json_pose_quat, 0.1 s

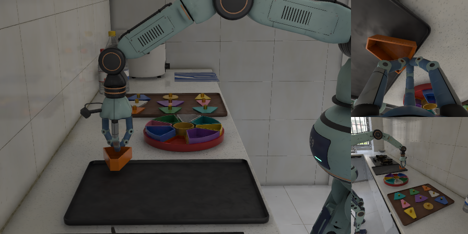R 666 -7 66, 1 0 -100, 2 -100 0, 0, tips 0 -8 145, 5 4 145, -5 4 145. Base. Camera 502 1127 514, 0 -95 -30, -100 1 -1
{"arm": {"position": [0.666, -0.007, 0.066], "rotation": [0.001, 1.000, 0.009, 0.004], "gripper": 0.000, "thumb": [0.000, -0.008, 0.145], "index": [0.005, 0.004, 0.145], "middle": [-0.005, 0.004, 0.145]}, "base": [0.000, 0.000, 0.000]}

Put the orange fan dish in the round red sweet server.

{"arm": {"position": [0.656, -0.014, 0.093], "rotation": [0.001, 0.996, 0.092, 0.004], "gripper": 0.031, "thumb": [0.000, 0.018, 0.127], "index": [-0.023, -0.014, 0.119], "middle": [0.024, -0.014, 0.118]}}
